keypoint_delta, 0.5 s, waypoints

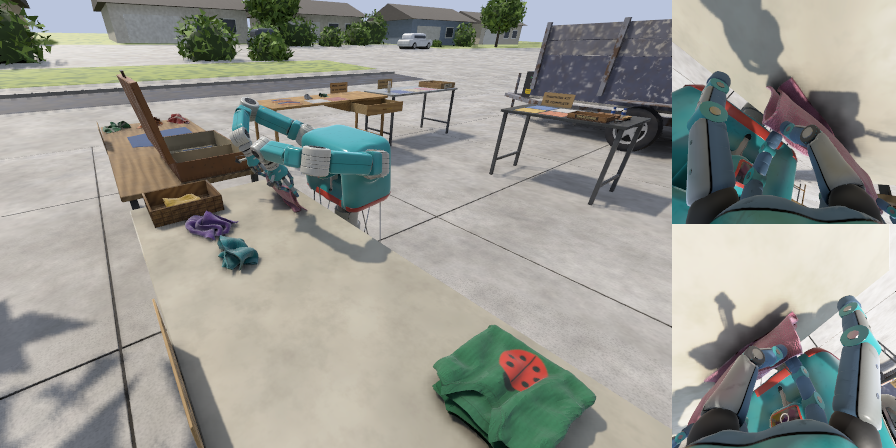R -342 531 1449, 37 89 25, 74 -45 51, 2, tips 0 -5 123, 75 0 122, 0 11 124, -75 0 122. L -206 529 1258, 37 89 25, -73 45 -51, 1, tips 0 3 123, 75 0 122, 0 -12 125, -75 0 122. Base. Camera 640, 0 49 87, 100 1 0

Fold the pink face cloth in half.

R457547470519490514511491509t500516490i500500500m500476485r500500500 L457548470518489514510490508t500482488i500500499m500527482r500500500 B500500500
